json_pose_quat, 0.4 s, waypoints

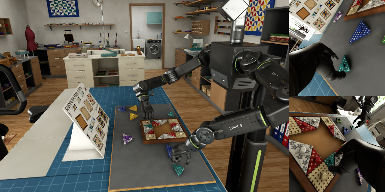R 502 -49 59, 1 0 -100, -31 95 0, 19, tips 13 18 105, 13 62 105, 6 37 57, -8 34 50, -18 35 45. L 424 343 46, 0 0 -100, -86 51 0, 24, tips 13 -14 104, 13 -64 105, 5 -37 63, -8 -34 55, -18 -33 50. Base. Camera 636 1031 597, -9 -94 -33, -99 10 -2
{"right": {"position": [0.502, -0.049, 0.059], "rotation": [0.003, -0.156, 0.988, -0.001], "gripper": 0.019, "thumb": [0.013, 0.018, 0.105], "index": [0.013, 0.062, 0.105], "middle": [0.006, 0.037, 0.057], "ring": [-0.008, 0.034, 0.050], "little": [-0.018, 0.035, 0.045]}, "left": {"position": [0.424, 0.343, 0.046], "rotation": [0.000, 0.497, -0.868, 0.000], "gripper": 0.024, "thumb": [0.013, -0.014, 0.104], "index": [0.013, -0.064, 0.105], "middle": [0.005, -0.037, 0.063], "ring": [-0.008, -0.034, 0.055], "little": [-0.018, -0.033, 0.050]}, "base": [0.000, 0.000, 0.000]}

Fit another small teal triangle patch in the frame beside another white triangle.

{"right": {"position": [0.504, -0.191, 0.055], "rotation": [-0.002, -0.168, 0.986, -0.001], "gripper": 0.024, "thumb": [0.013, 0.014, 0.104], "index": [0.013, 0.065, 0.105], "middle": [0.006, 0.037, 0.062], "ring": [-0.008, 0.034, 0.055], "little": [-0.018, 0.034, 0.048]}, "left": {"position": [0.424, 0.342, 0.046], "index": [0.012, -0.065, 0.105], "middle": [0.005, -0.037, 0.062], "little": [-0.017, -0.033, 0.050]}}
